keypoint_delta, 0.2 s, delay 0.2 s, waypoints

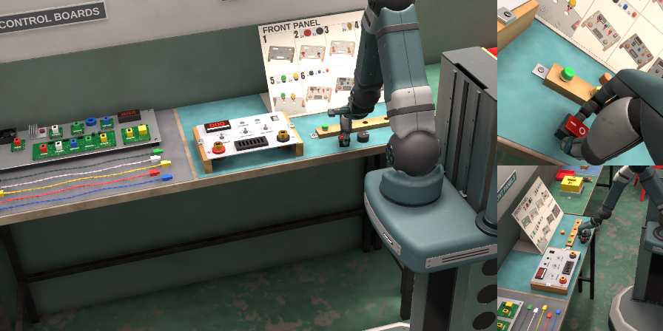R 215 1091 1733, -9 100 0, -4 0 100, 10, tips 15 30 124, 15 66 125, 6 44 64. Base. Camera 1117, -4 56 83, 100 6 0

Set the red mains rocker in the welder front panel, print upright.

R520505493456493523466493502t501509498i501490498m500501498 B499500500
